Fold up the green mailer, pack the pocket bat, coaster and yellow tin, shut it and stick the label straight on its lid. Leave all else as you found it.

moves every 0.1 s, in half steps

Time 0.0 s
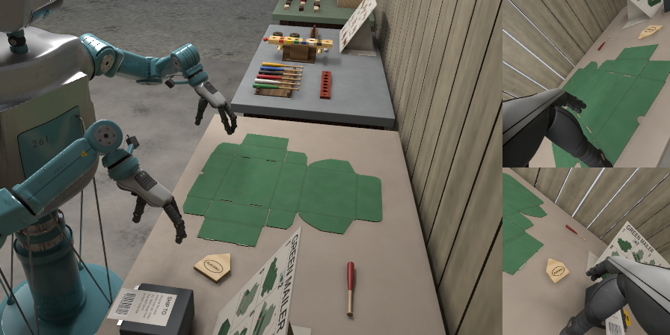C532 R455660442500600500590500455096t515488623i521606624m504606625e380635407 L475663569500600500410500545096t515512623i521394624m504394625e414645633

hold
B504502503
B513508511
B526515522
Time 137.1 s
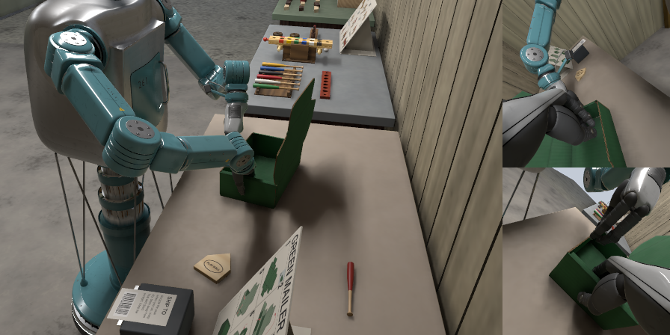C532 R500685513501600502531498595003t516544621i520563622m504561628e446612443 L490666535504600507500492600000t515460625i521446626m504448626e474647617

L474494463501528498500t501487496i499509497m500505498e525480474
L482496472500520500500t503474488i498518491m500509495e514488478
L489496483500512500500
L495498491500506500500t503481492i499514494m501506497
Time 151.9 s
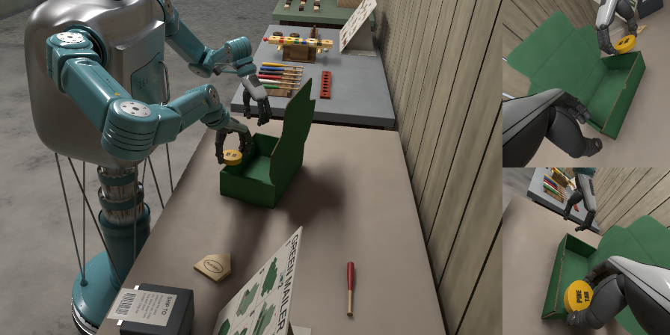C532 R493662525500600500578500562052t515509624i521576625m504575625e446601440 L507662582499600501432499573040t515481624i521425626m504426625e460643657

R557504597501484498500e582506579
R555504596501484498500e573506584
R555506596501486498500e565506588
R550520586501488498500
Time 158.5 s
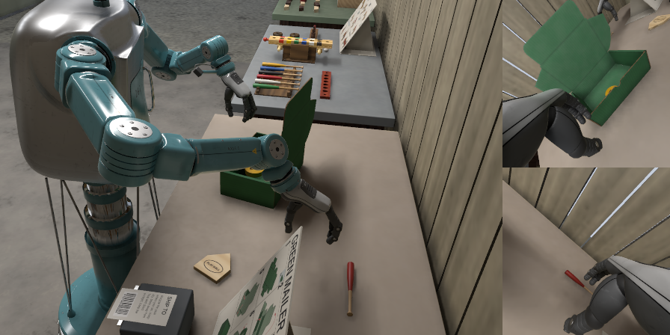C532 R539665447500600500598500478077t515501624i521593625m504593625e453597414 L493662586499600501414499551040t515481624i521425626m504426625e428643646

B499482530
hold
hold
hold
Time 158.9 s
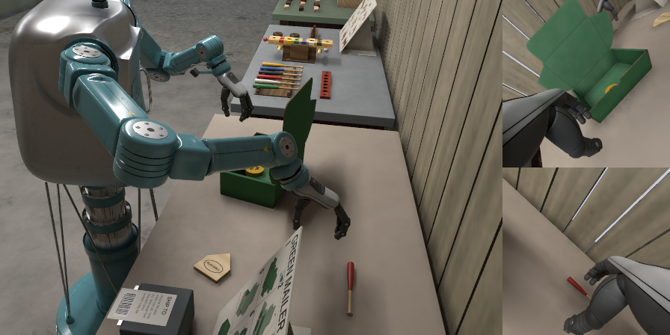C532 R542664450500600500598500482077t515501624i521593625m504593625e459597413 L491662587499600500412499548040t515481624i521425626m504426625e422643643

hold
hold
hold
hold
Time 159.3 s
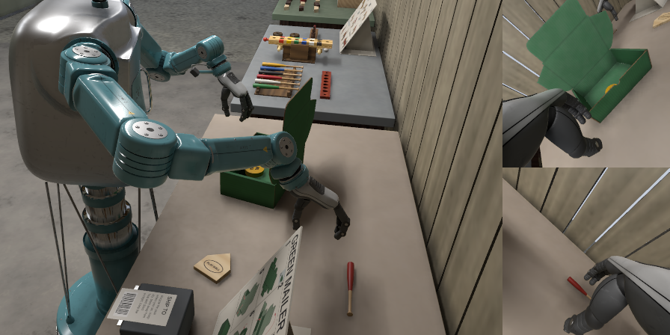C532 R542665449500600500598500481077t515501624i521593625m504593625e459597413 L491662587499600501412499548040t515481624i521425626m504426625e422643643

R515512492t500503500i500498500m500497500
R531524482t500509500i500492500m500492500
R546534473t500513500i500488500m500488500
R553538468t500512500i500489500m500488500
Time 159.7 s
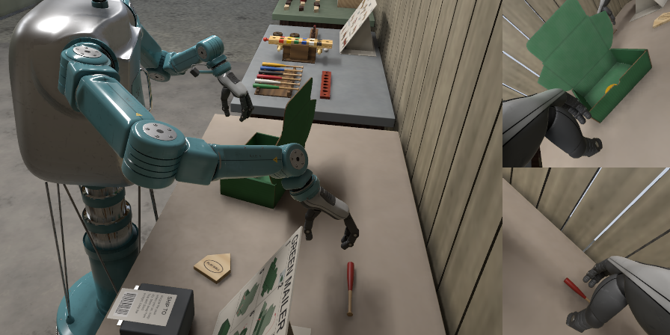C532 R549670445500600500598500482058t515510624i521584626m504584625e462599416 L491662587499600501412499548040t515481624i521425626m504426625e422643643

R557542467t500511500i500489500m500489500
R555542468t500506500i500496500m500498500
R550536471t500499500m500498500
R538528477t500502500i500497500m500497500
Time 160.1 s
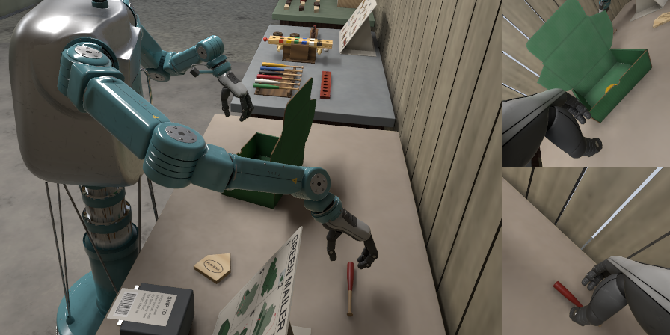C532 R560678439500600501598501482046t515516624i521578626m504578625e469604423 L491662587499600501412499548040t515481624i521425626m504426625e422643643

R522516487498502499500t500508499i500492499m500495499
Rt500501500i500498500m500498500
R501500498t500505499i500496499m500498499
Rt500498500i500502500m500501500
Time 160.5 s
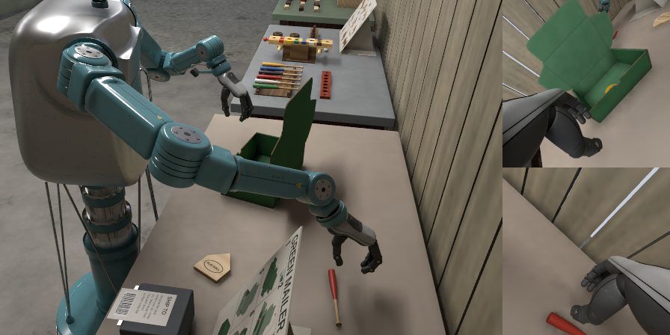C532 R561679438500600500598500481037t515521624i521572625m504574625e471605425 L491662587499600501412499548040t515481624i521425626m504426625e422643643

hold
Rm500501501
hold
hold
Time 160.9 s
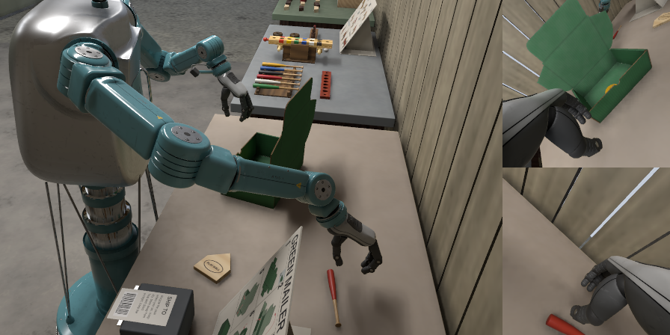C532 R561679438500600500598500481040t515520624i521574625m504575626e471605425 L491662587499600501412499548040t515481624i521425626m504426625e422643643

hold
hold
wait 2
R478504489500498500500
R457508477500496500500
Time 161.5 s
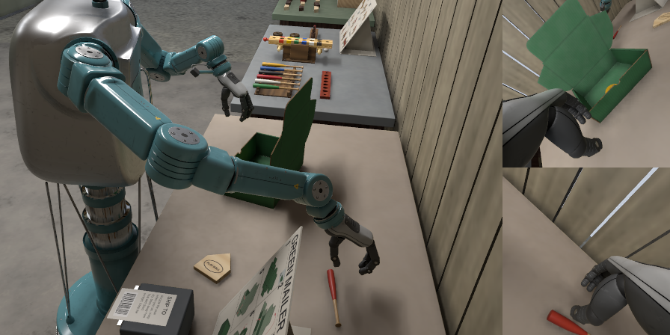C532 R558680436500600500598500482040t515520624i521574625m504575626e470605424 L491662587499600500412499548040t515481624i521425626m504426625e422643643

R449510470500496500500
R457510477500496500500
R470506486
R482504493
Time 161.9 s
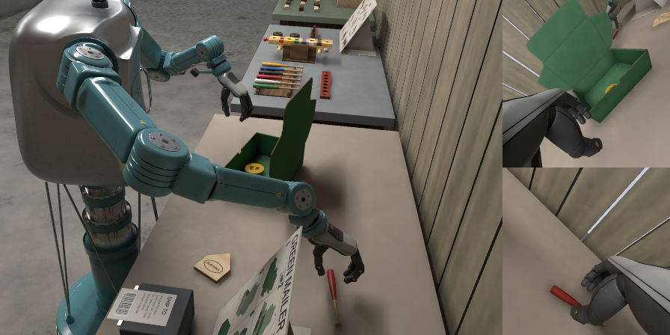C532 R551681432500600500599500484040t515520624i521574625m504575626e462604417 L491662587499600500412499548040t515481624i521425626m504426625e422643643

hold
R498500499
hold
hold
R501520498t500501500i500499500m500499499e508502506
